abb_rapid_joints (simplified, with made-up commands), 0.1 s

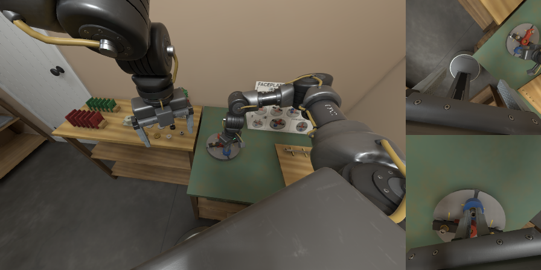R joints 84 47 -105 109 -72 -10 136, 460 -326 67, 0 0 -100, -25 97 0, 12. L joints 138 -5 -106 106 -55 40 -153, 384 -45 389, 0 0 -100, 0 -100 0, 110. Torso joints 780. Base. Camera 122 -31 672, 60 -26 -76, -40 -92 0
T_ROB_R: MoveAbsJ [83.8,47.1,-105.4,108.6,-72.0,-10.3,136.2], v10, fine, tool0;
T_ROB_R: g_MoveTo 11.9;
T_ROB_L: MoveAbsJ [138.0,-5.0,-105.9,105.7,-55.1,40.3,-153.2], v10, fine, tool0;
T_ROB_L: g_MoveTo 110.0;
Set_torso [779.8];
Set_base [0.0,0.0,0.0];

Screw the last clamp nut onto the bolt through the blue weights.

T_ROB_R: MoveAbsJ [83.9,46.9,-105.6,108.5,-72.4,-10.2,135.9], v20, fine, tool0;
T_ROB_R: g_MoveTo 21.9;
T_ROB_L: MoveAbsJ [138.0,-5.0,-105.9,105.6,-55.1,40.3,-153.2], v10, fine, tool0;
Set_base [-0.1,0.0,0.0];
